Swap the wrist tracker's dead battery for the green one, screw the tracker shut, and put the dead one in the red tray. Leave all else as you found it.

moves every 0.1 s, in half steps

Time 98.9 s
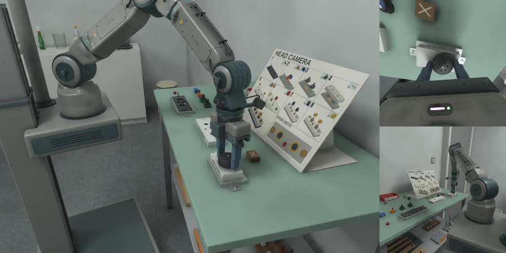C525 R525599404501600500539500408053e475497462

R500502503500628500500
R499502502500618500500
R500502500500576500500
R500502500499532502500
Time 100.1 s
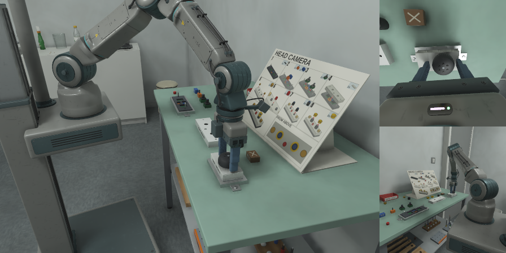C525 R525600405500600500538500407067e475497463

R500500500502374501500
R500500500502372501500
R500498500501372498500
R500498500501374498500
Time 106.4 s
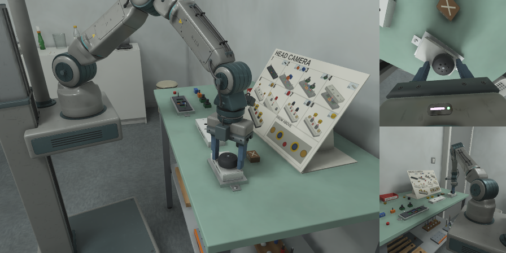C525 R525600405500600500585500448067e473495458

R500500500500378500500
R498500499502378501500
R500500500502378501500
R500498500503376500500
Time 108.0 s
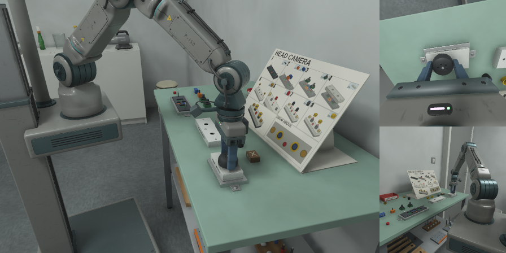C525 R525600404500600499483501599052e461492441

R499500502500500500490
R499500502500508500490
R499500502500548500490
R499502502500594500500
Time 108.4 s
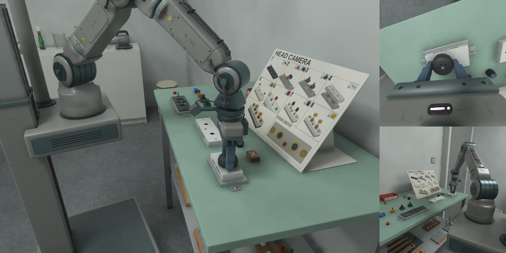C525 R525600404500600500495500600052e462492442

R499502502500618500500
R499502502500622500500
R499502502499624502500
R499502502499624502500
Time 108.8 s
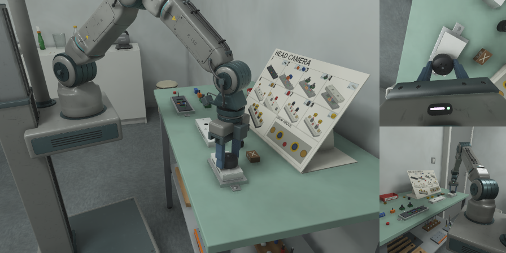C525 R525600404500600500579500562052e466492448

R499502502499624502500
R499502502499622502500
R499502502499622502500
R499502502499622502500
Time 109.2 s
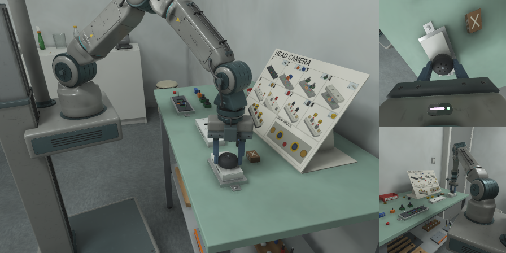C525 R525600405500600501600500491052e471494455

R497502500499624502500
R497502500499624502500
R497502500499624502500e520514529
R497502500499616502500
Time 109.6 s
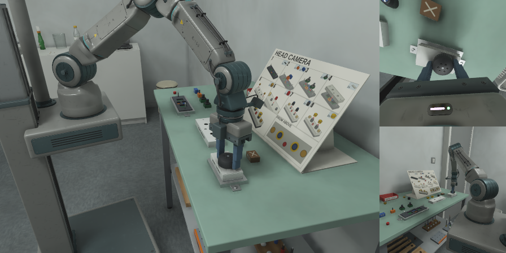C525 R525600405501600501549500413052e475497461

R497502500499586502500
R497502500499554502500
R497502500499534502500
R497502500499530502500
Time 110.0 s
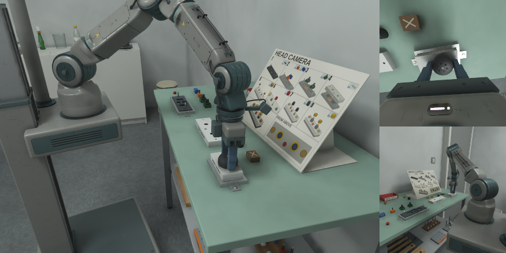C525 R526600404501600501512500401052e477499464

R497502500499530502500
R497502500499528502500
R497502500499522502500
R497502500499514502500
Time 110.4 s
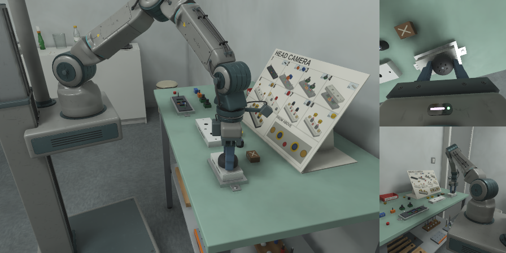C525 R526600404501600500495500400052e478500466

R500500500500498500500
hold
hold
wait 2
R499500502500496500518
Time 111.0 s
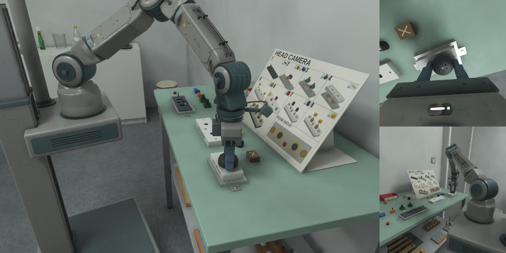C525 R526600404501600501496501400052e478500466

hold
hold
hold
R501498498
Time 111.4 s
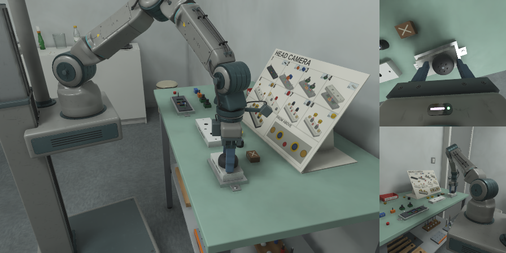C525 R526600405501600501498501400070e478499466

R500488500
R500474500
R502458501500492500500
R503450503500480500500
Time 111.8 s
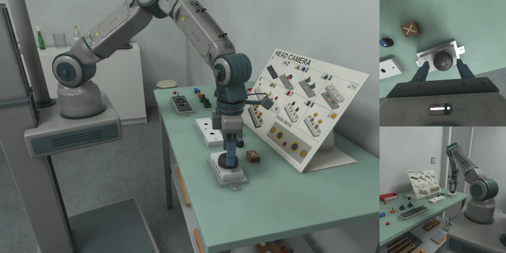C525 R526594405501600501501500400070e476497466

R506458508500456500500
R510472513500432500497
R512488517502414501500
R513496519502404501500
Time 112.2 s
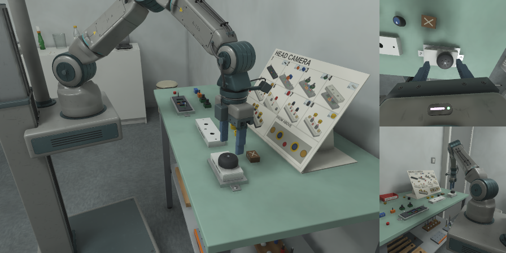C525 R528589408501600501549501413067e473493465

R512502517500402500500
R513502519500400500497
R513500519502400501500
R515500517503400500500
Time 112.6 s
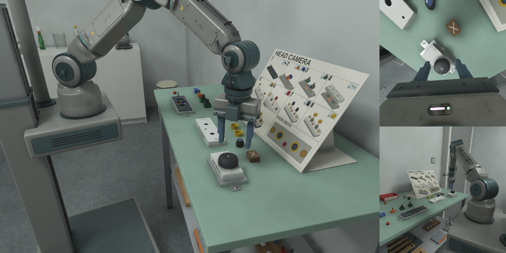C525 R530589411500600501594501465064e471491462

R515502517501400498500
R513502519500400500497
R513502519500402500500
R513502519502402501500
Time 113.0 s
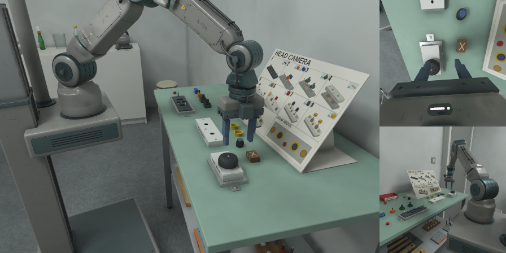C525 R533590415499600501594500534061e469491459

R512504517503400503500
R512504520505400507497
R510504519507402514500
R509504518509404518500
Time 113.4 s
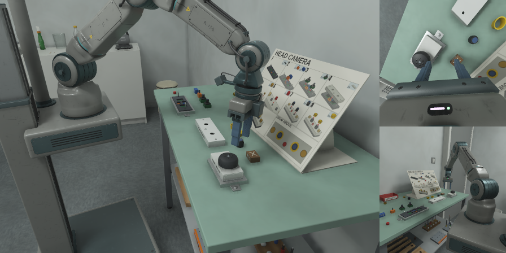C525 R535590418494600501557502582058e470493456

R507506516509406523500
R506506515508406528497
R507506514504406529500
R508506512499406530500
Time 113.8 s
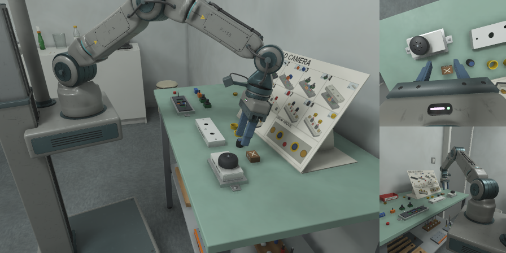C525 R536591421476597496493502600055e475501454

R508506509493406528500
R511506509488404527497
R513506506484404523500
R516506505479406522500
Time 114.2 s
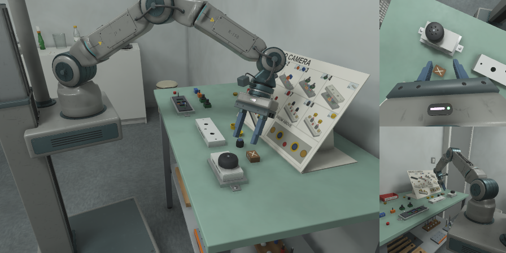C525 R539593423471589465426502567052e479503462

R519506505476406517500
R522508508474406513497
R524508509474410510500
R522508511475416508500
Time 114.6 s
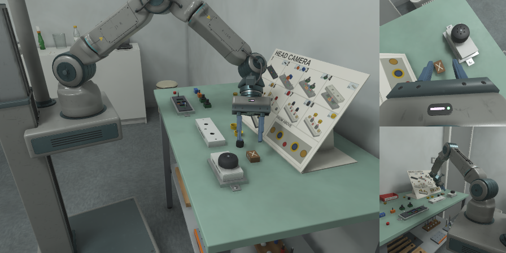C525 R544594424495578438400501509049e477497473

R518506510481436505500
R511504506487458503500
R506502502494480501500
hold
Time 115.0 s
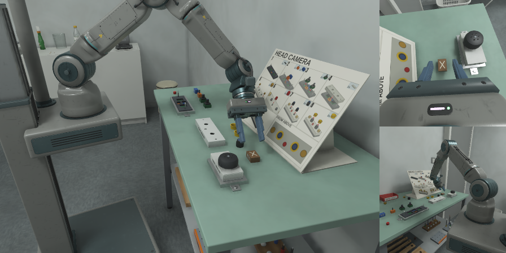C525 R546595426511573432402499482049e475494479

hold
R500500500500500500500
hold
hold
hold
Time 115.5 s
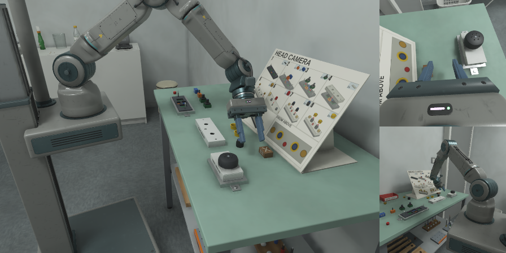C525 R546595426511573433402499482049e475494479

R498492509
R495482522
R490468546
R488458565
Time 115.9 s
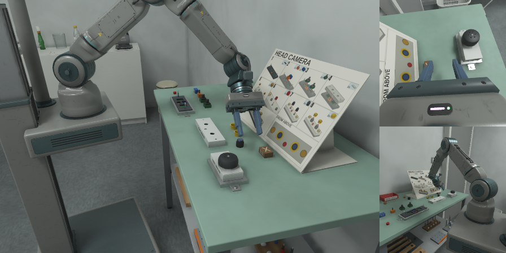C525 R545592430511573433402499482049e473491481

R488452575
R487452572
R490462554
R494476536
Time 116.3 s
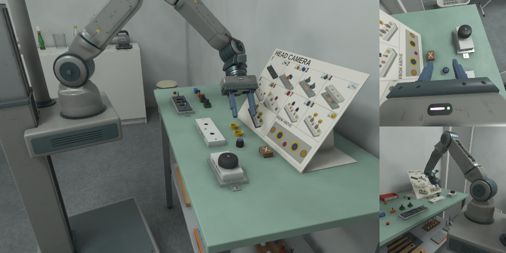C525 R542582445512573433402499482049e467485487

R496490517
hold
hold
hold
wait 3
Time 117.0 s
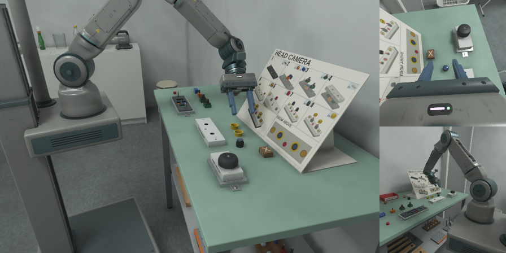C525 R542582446511573433402499482049e466484488

R509506492
R520516482
R535532467500498500500
R548544454500498497500
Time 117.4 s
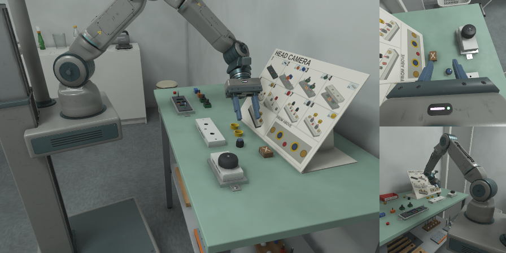C525 R545585443512573433402499482049e470487486

R556548447500496497500
R555546449
R542536462
R527524476
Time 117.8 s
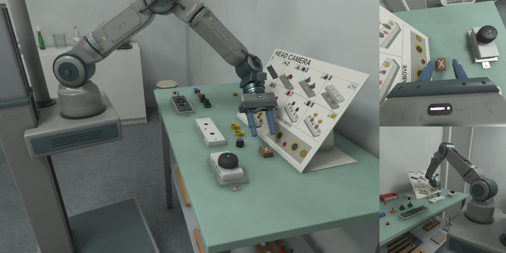C525 R556595433513573433402499480049e478498482

R513510487
R504504495
hold
R499500502500498500500
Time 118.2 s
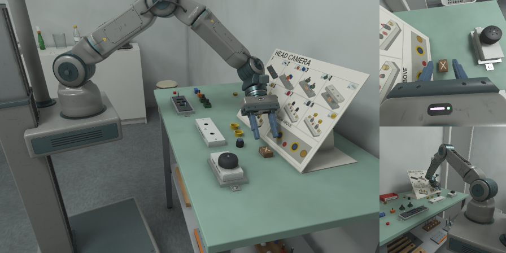C525 R558595432514573433402500480049e480500481

hold
R500498500
hold
hold
hold
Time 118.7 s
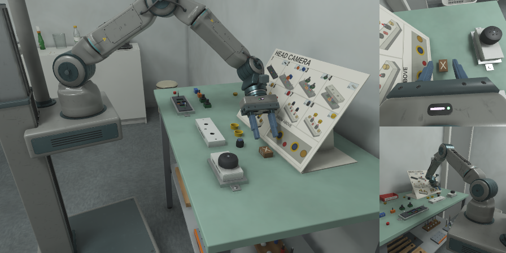C525 R557595432514573433402500479049e480500481

R502512494501502498495
R504524488501502498493
R504540485
R500546490
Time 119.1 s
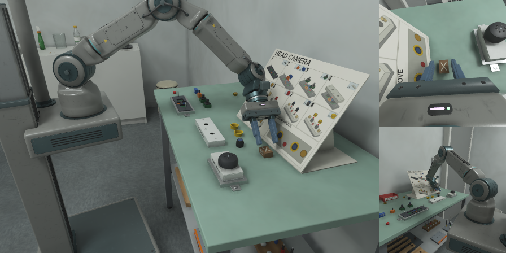C525 R558601430514573433402500480042e481503480

R499540494e514524493
R501524498
R500510500
hold
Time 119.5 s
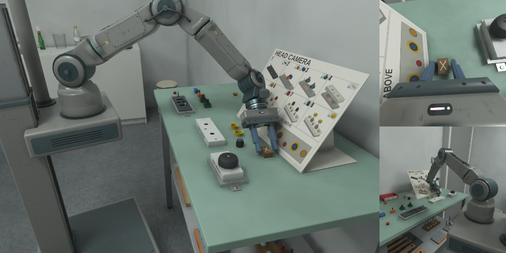C525 R558606429514573433402500480042e483506479

hold
R498500499500500500460
R500500500500500500460
R500500500500500500465
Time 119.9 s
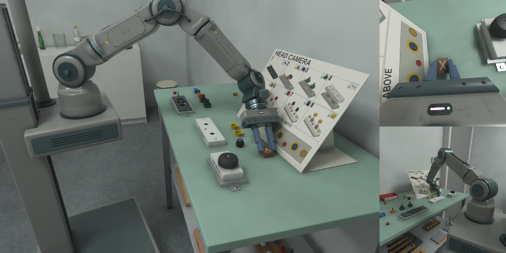C525 R558606429514573433402500480027e483506479

hold
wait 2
R498488499
R496472499
R490450502
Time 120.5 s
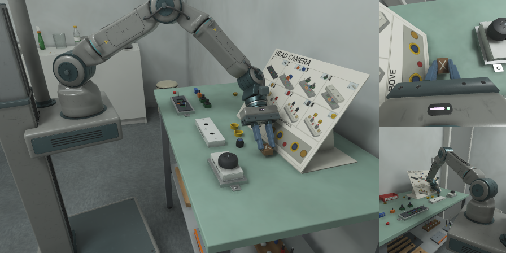C525 R558602429514573433402501480027e482505479

R484436513500496500500
R480440540500488500500
R476452571499478502500
R473470602499468502500
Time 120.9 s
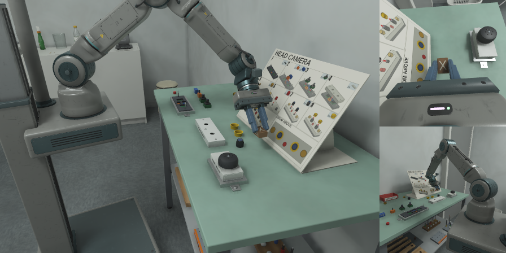C525 R553591439521573435405500469027e475493483

R471480621500462500500
R471488631500462500500
R472490635500462500500
R480492636502460501500
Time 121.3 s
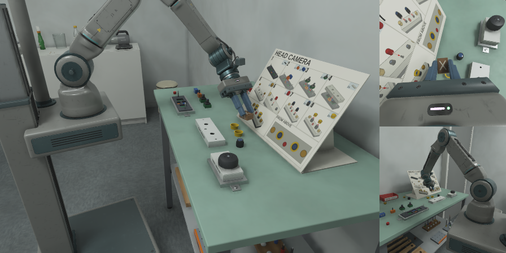C525 R548589466538572443417500444027e465483494

R482490635502458501500
R488492638500458500500
R491494640500458500500e473486533
R501494641500458500500
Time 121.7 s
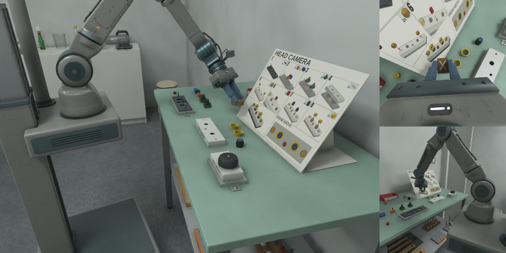C525 R545587491552573455434500425027e458479503

R509494637502458501500
R520498640502456501500
R531498639500454500500
R545500635500454500500
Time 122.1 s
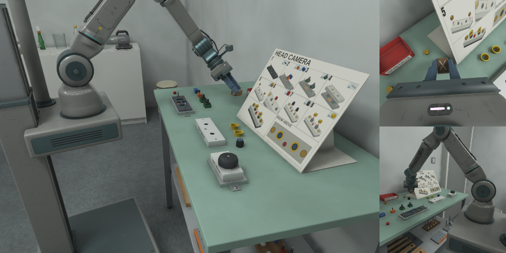C525 R550586523564573475464500407027e457480509

R558498628501454498500
R572500621503454500500
R582500611503454500500
R592502596500458500500
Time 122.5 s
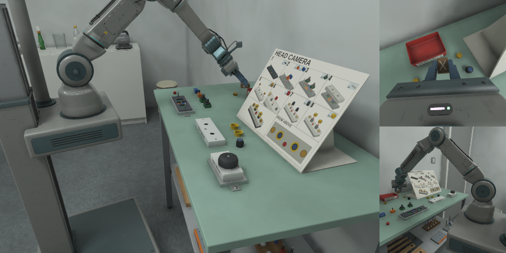C525 R564586547568573496495500400027e464488512

R595502580500462500500
R577502558501472498500
R553500533501482498500
R527498514501490498500
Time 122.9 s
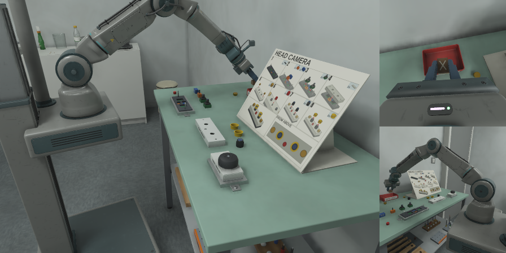C525 R577587558568573508512500401027e475499509

hold
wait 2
R500500500
hold
hold
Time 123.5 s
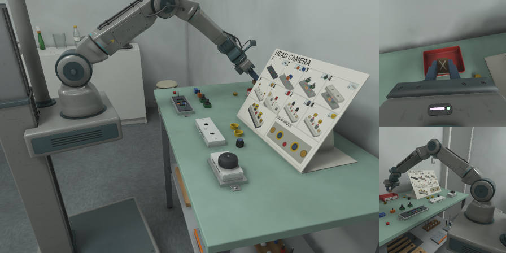C525 R578587558568573509513500401027e476501508

R513506503
R527516504
R537538505
R537552505
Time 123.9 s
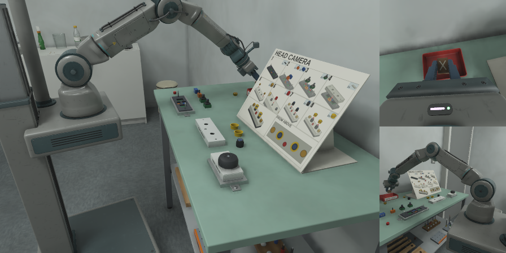C525 R583590559567573509513500401027e479506508

R526562503501498498500
R512562502
R500552500
R499536502
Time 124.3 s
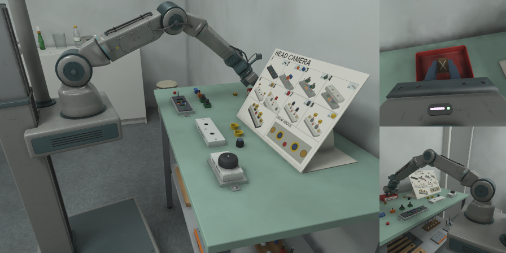C525 R586602559568573510514500401027e482515511

R499524502
R501512498
R500512497
hold
hold
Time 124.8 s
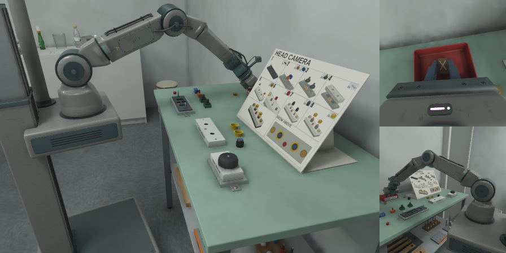C525 R586604559568572510514501401027e483517513

R502502501500500500500
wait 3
R500500500
hold
hold
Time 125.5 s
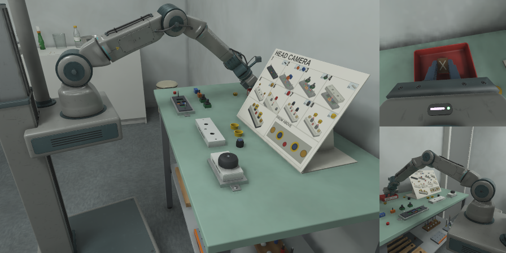C525 R586604560568572510514501401027e483517513

hold
hold
R500500500500500500515
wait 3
R498498499
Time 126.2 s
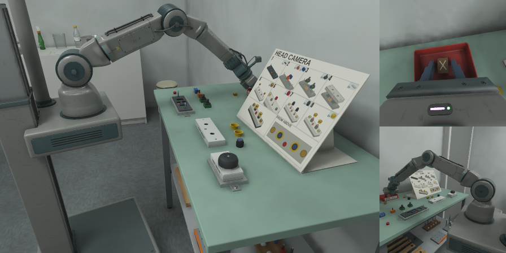C525 R586604560568572510514501401042e483517513

R495494496
R491478495500500503500
R487456497
R475438495500502500516
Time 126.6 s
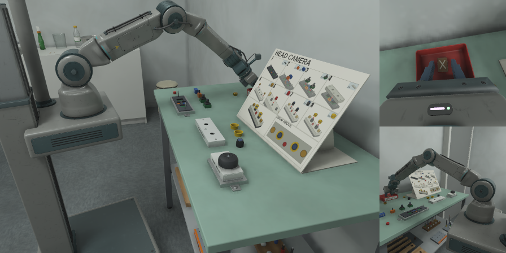C525 R585600559567573510514501401042e482513511

R458428497
R440426495500500500539
R426428489
R420432487499500502521
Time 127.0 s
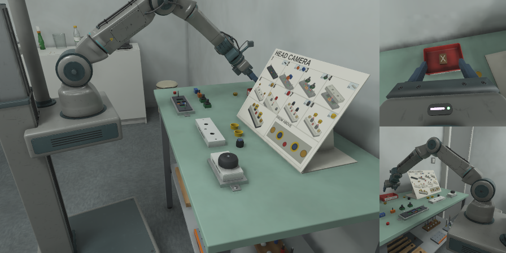C525 R576587558568573510514501401081e472496509

R421436489
R434446492499500502507
R454462493
R473480496
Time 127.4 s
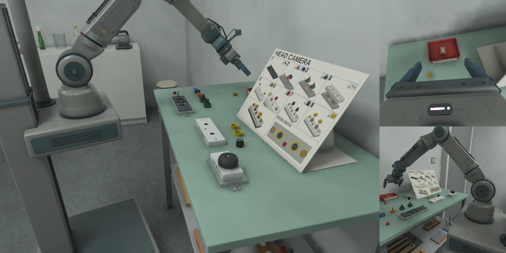C525 R560574556568573510514501401110e461483507

hold
hold
hold
hold
